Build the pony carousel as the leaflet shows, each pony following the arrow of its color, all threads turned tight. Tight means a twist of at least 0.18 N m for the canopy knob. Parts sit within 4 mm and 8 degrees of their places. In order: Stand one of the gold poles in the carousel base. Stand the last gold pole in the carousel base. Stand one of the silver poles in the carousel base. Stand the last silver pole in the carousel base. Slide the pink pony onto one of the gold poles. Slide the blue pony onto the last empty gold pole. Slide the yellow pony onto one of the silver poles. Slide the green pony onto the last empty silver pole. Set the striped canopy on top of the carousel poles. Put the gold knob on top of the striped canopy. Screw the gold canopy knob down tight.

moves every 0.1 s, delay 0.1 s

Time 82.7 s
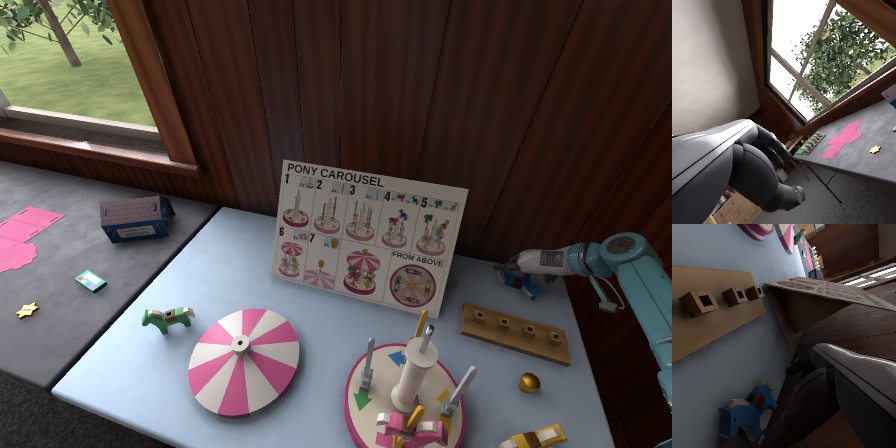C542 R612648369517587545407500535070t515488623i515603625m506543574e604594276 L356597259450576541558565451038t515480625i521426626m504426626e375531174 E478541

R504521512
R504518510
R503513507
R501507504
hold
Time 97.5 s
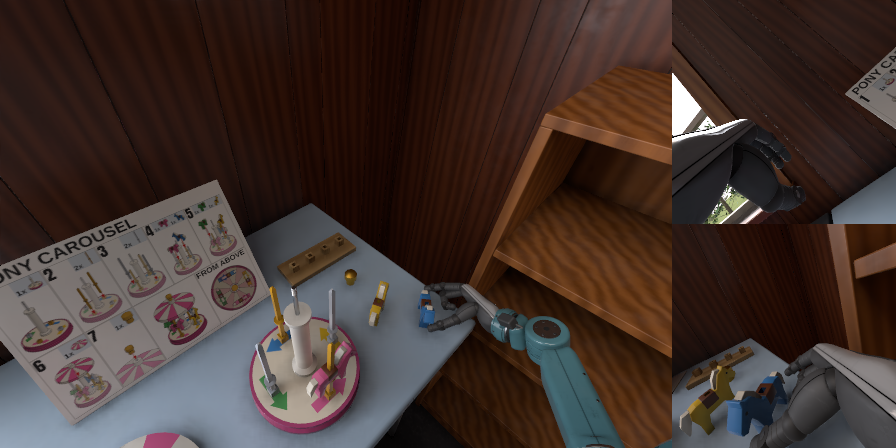C542 R555653349413548513515501599062t515494624i516599626m506543574e578614251 L356597259450576541558565451038t515480625i521426626m504426626e375531174 E478541

R516491499
R508496499
R503499499
hold
hold
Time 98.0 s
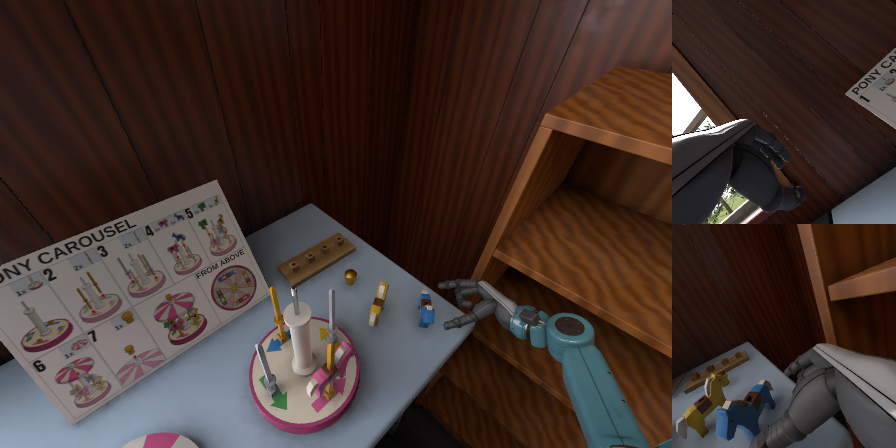C542 R561649348413548513515501599062t515494624i516599626m506543574e582613250 L356597259450576541558565451038t515480625i521426626m504426626e375531174 E478541

hold
Ri500501500m500500501
Rt500498500i501503500m499501514
Rt500496499i504504499m498516535
Rt500495499i505505499m498547546
Rt500496499m499558534
Rm500538515
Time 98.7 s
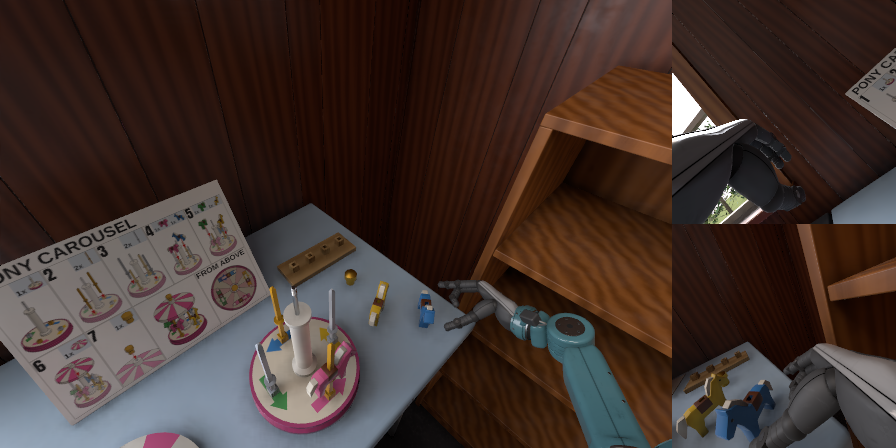C542 R561649348413548513515501599075t515490624i519601626m504560612e582613250 L356597259450576541558565451038t515480625i521426626m504426626e375531174 E478541

Rm500520501
Rt500499500m500510499
Rm500507499
hold
Rt500501500i500499500m500499500
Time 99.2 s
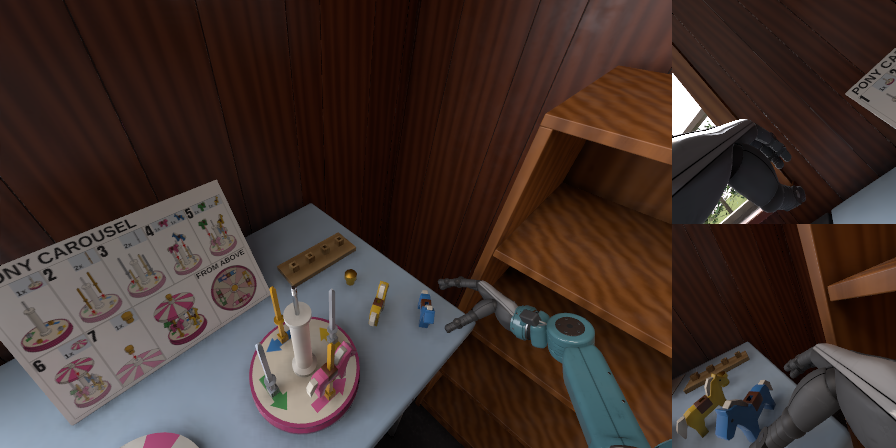C542 R561649348413548513515501599096t515488623i521606624m504606625e582613250 L356597259450576541558565451038t515480625i521426626m504426626e375531174 E478541

R499493498t500506501i500494501m500493500
R498484495t500512501i500489501m500488500
R495476491501494495500t500515501i500486501m500488500
R491471486501487489500t500513500i501488500m500488500
R489472486503478481500t500513500i501489500m500488500
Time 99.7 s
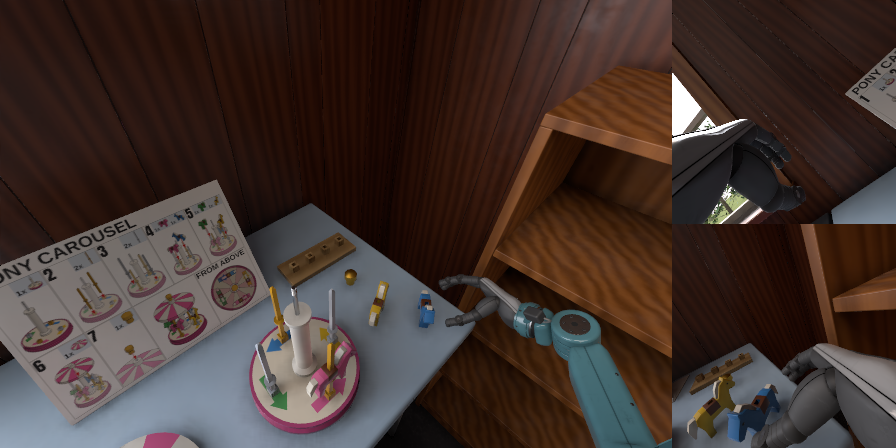C542 R560643346414550511512500599080t516499624i521594626m504595625e584612248 L356597259450576541558565451038t515480625i521426626m504426626e375531174 E478541

R489478488506472475500t500513500i500489500m500488500
R490484491509469473500t500511500i500489500m500488500
R490487492512468473500t500504500i500499500m500499500
R490488493515467475500t500498500i500499500m500499500
R491490493518467477500t500502500i500497500m500497500
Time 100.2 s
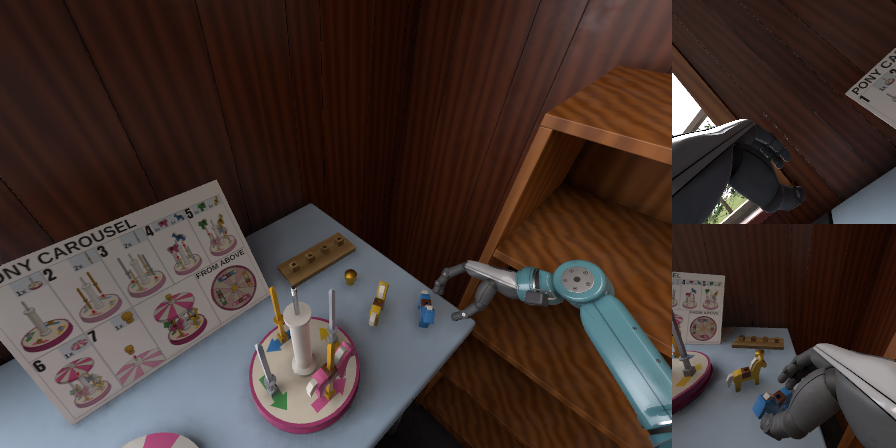C542 R556634339445582485463493593047t515516624i521578626m504578625e599603254 L356597259450576541558565451038t515480625i521426626m504426626e375531174 E478541

R491493494521468480500m500497500
R491495494523468482500t499500500i500499500m500499500
R492497494525468485500t500501500i500498500m500499500
R494499494526468488500t500506499i500495499m500497499
R495503496525471491500t500501500i500499500m500499500
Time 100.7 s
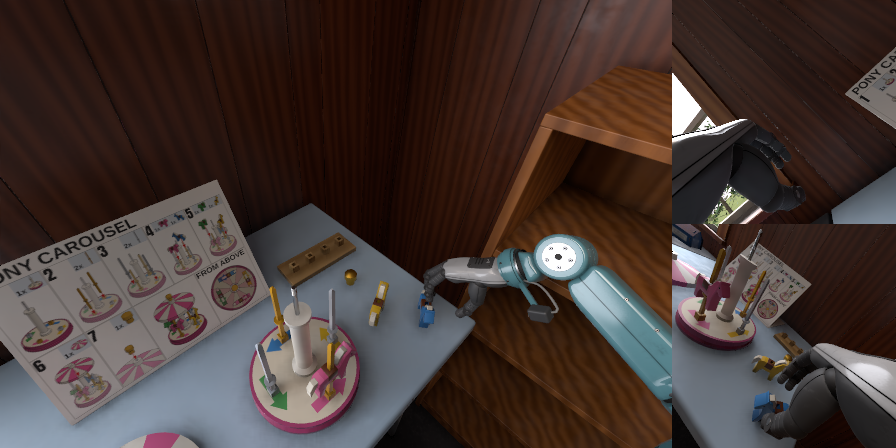C542 R553631336486599501416487552045t515516624i521576626m504577625e607597260 L356597259450576541558565451038t515480625i521426626m504426626e375531174 E478541

R496506498522475494500t499500500m500499500e500502493
R497508500516481497500t500498500
R498510502510489499500
R499508502505495500500
hold
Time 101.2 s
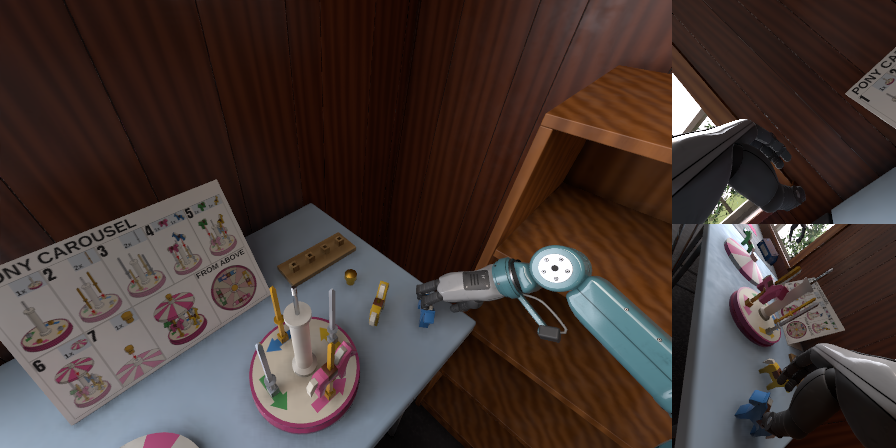C542 R551634337490595530402486511042t515518624i521575626m504575625e607597258 L356597259450576541558565451038t515480625i521426626m504426626e375530174 E478541

hold
R498509503
R496518507499501500500
R495525509
R496527510
